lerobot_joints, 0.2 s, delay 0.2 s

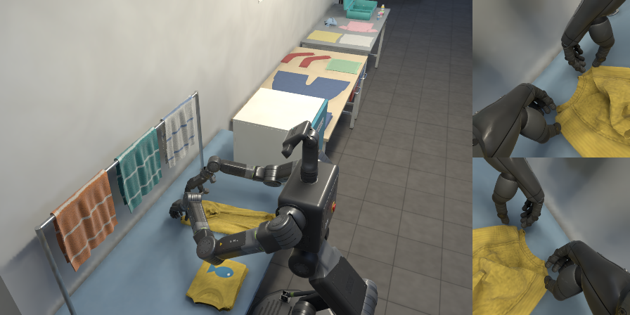R joints 47 19 -30 69 46 -65 -15, 625 -152 42, 2 6 -100, 83 55 5, 15, tips 14 35 121, 23 65 126, 4 65 125, -13 68 122, -28 71 109. L joints 59 11 -62 70 32 -60 35, 610 -7 44, 3 -5 -100, -94 33 -5, 26, tips 15 -27 124, 21 -67 126, 4 -68 125, -12 -68 121, -28 -70 110. Torso joints 292. Base. Camera -255 1216 1439, 34 -74 -58, -91 -41 -2
{"right_j1.pos": 47.2, "right_j2.pos": 18.9, "right_j3.pos": -29.6, "right_j4.pos": 68.8, "right_j5.pos": 46.3, "right_j6.pos": -65.0, "right_j7.pos": -15.1, "right_grip.pos": 16, "right_thumb_x.pos": 13.9, "right_thumb_y.pos": 35.3, "right_thumb_z.pos": 121.3, "right_index_x.pos": 23.1, "right_index_y.pos": 65.0, "right_index_z.pos": 126.4, "right_middle_x.pos": 3.8, "right_middle_y.pos": 65.3, "right_middle_z.pos": 124.8, "right_ring_x.pos": -12.6, "right_ring_y.pos": 68.5, "right_ring_z.pos": 121.6, "right_little_x.pos": -27.6, "right_little_y.pos": 70.5, "right_little_z.pos": 109.1, "left_j1.pos": 58.5, "left_j2.pos": 11.3, "left_j3.pos": -61.9, "left_j4.pos": 70.4, "left_j5.pos": 32.2, "left_j6.pos": -60.2, "left_j7.pos": 34.9, "left_grip.pos": 27, "left_thumb_x.pos": 14.6, "left_thumb_y.pos": -26.5, "left_thumb_z.pos": 124.4, "left_index_x.pos": 21.1, "left_index_y.pos": -67.5, "left_index_z.pos": 125.6, "left_middle_x.pos": 3.9, "left_middle_y.pos": -67.9, "left_middle_z.pos": 125.5, "left_ring_x.pos": -12.3, "left_ring_y.pos": -68.2, "left_ring_z.pos": 121.2, "left_little_x.pos": -27.5, "left_little_y.pos": -70.3, "left_little_z.pos": 109.6, "t1.pos": 291.8, "forward.pos": 0.0, "left.pos": 0.0, "turn_left.pos": 0.0}

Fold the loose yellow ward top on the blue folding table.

{"right_j1.pos": 45.1, "right_j2.pos": 19.7, "right_j3.pos": -29.7, "right_j4.pos": 71.5, "right_j5.pos": 46.2, "right_j6.pos": -64.6, "right_j7.pos": -15.0, "right_grip.pos": 34, "right_thumb_x.pos": 13.5, "right_thumb_y.pos": 22.4, "right_thumb_z.pos": 123.0, "right_index_x.pos": 22.6, "right_index_y.pos": 71.4, "right_index_z.pos": 126.9, "right_middle_x.pos": 3.8, "right_middle_y.pos": 70.8, "right_middle_z.pos": 125.6, "right_ring_x.pos": -12.6, "right_ring_y.pos": 70.8, "right_ring_z.pos": 121.6, "right_little_x.pos": -27.5, "right_little_y.pos": 72.8, "right_little_z.pos": 109.1, "left_j1.pos": 56.5, "left_j2.pos": 12.2, "left_j3.pos": -62.5, "left_j4.pos": 74.0, "left_j5.pos": 30.1, "left_j6.pos": -60.8, "left_j7.pos": 36.7, "left_grip.pos": 34, "left_thumb_x.pos": 14.6, "left_thumb_y.pos": -23.4, "left_thumb_z.pos": 124.4, "left_index_x.pos": 20.9, "left_index_y.pos": -70.0, "left_index_z.pos": 125.5, "left_middle_x.pos": 4.4, "left_middle_y.pos": -70.5, "left_middle_z.pos": 125.4, "left_ring_x.pos": -12.3, "left_ring_y.pos": -70.4, "left_ring_z.pos": 121.2, "left_little_x.pos": -27.5, "left_little_y.pos": -72.5, "left_little_z.pos": 109.5, "t1.pos": 291.8, "forward.pos": -0.2, "left.pos": 0.0, "turn_left.pos": 0.0}
